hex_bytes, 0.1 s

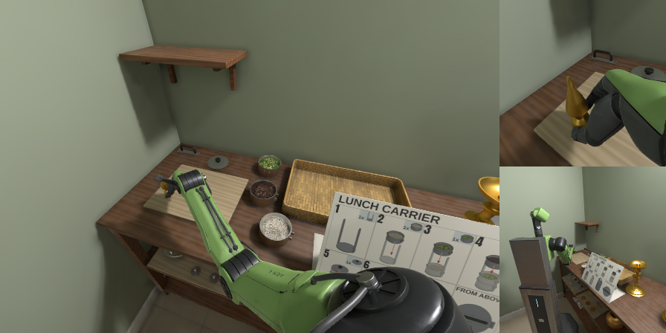R -309 552 510, -61 79 -1, -3 -1 100, 14, tips 14 26 124, 15 67 125, 7 43 66, -10 41 58. Base. Head -33 40. Camera 641, 0 64 77, 100 0 0

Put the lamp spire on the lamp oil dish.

7E97DB6DA7EC7FE822FFB800800800800800800800800800800800800800800800800800
